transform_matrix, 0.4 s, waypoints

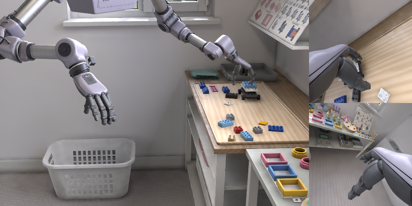R 397 -406 255, 0 0 -100, 100 0 0, 96, tips 15 -12 123, 26 105 124, 5 106 125, -16 106 122, -40 102 103. L 357 585 121, 1 -1 -100, -66 -75 0, 75, tips 15 -2 124, 25 -91 126, 5 -92 125, -11 -40 66, -27 -38 59. Base. Camera 1342 -1210 732, -62 71 -34, 75 66 -1
right matrix: -0.001 1.000 0.000 0.397 1.000 0.001 0.000 -0.406 0.000 0.000 -1.000 0.255; gripper: 0.096; thumb: 0.015 -0.012 0.123; index: 0.026 0.105 0.124; middle: 0.005 0.106 0.125; ring: -0.016 0.106 0.122; little: -0.040 0.102 0.103
left matrix: 0.750 -0.661 0.012 0.357 -0.661 -0.750 -0.013 0.585 0.017 0.002 -1.000 0.121; gripper: 0.075; thumb: 0.015 -0.002 0.124; index: 0.025 -0.091 0.126; middle: 0.005 -0.092 0.125; ring: -0.011 -0.040 0.066; little: -0.027 -0.038 0.059
base: 0.000 0.000 0.000

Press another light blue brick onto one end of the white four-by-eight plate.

right matrix: -0.001 1.000 0.000 0.397 1.000 0.001 0.000 -0.406 0.000 0.000 -1.000 0.254
left matrix: 0.752 -0.659 0.012 0.357 -0.659 -0.752 -0.012 0.586 0.017 0.001 -1.000 0.121; gripper: 0.074; thumb: 0.015 -0.001 0.124; index: 0.025 -0.092 0.126; ring: -0.012 -0.041 0.065; little: -0.027 -0.038 0.060
base: 0.050 -0.073 0.050
